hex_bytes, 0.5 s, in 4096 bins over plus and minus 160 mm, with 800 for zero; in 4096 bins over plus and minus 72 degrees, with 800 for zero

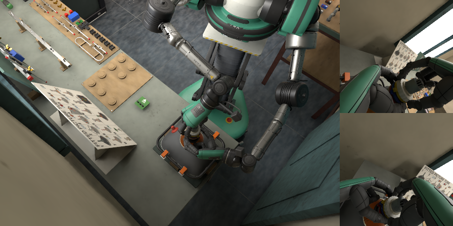R 83 891 374, 0 100 0, -85 0 -53, 45, tips 10 14 125, 25 73 126, 7 76 126, -10 40 66, -22 39 60. L 87 917 371, -45 9 89, 87 -18 46, 45, tips 15 -17 124, 23 -77 126, 7 -78 125, -10 -43 56, -23 -42 50. Base. Camera 1152, 0 90 44, 100 0 0

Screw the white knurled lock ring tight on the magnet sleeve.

7FD8007F680280085BB6281894B7997EF7547CE7F77557C97FE7FC7C480180C7C3800800800800800800B13800800800800800800800800800800800800800800800800800800
